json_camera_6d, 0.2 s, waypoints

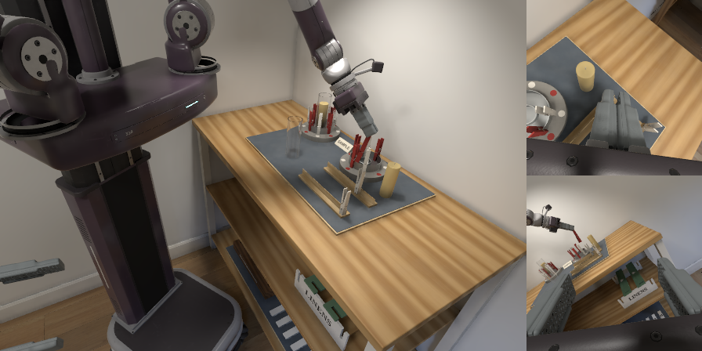R -288 173 421, 93 -13 35, 30 82 -49, 94. L 280 -118 809, 54 83 15, -49 45 -75, 5. Base. Camera 1408, 2 -82 -57
{"right": {"position": [-0.288, 0.173, 0.421], "rotation": [0.216, -0.562, -0.799, 0.301, 0.816, -0.493], "gripper": 0.094}, "left": {"position": [0.280, -0.118, 0.809], "rotation": [0.685, -0.331, -0.649, -0.490, 0.450, -0.747], "gripper": 0.005}, "base": [0.000, 0.000, 0.000]}

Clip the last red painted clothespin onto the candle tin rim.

{"right": {"position": [-0.288, 0.173, 0.421], "rotation": [0.216, -0.563, -0.798, 0.301, 0.816, -0.494], "gripper": 0.094}, "left": {"position": [0.296, -0.128, 0.824], "rotation": [0.757, -0.354, -0.549, -0.338, 0.506, -0.794], "gripper": 0.000}, "base": [0.000, 0.000, 0.000]}
